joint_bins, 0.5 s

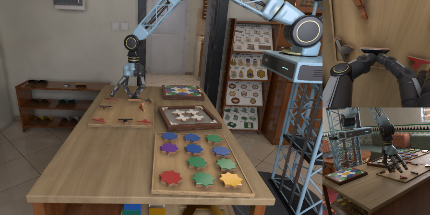R joints 10 59 0 79 0 42 -20, 839 -135 60, 0 0 -100, 99 17 0, 0, tips 0 -12 175, 30 116 164, 0 9 178, -30 113 167. Torso joints 586. Base. Camera 680 1173 466, 0 -94 -34, -100 -2 4

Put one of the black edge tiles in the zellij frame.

112 101 128 177 129 106 142 0 128 132 126 128 120 133 128 123 125 128 125 131 128 128 128 128
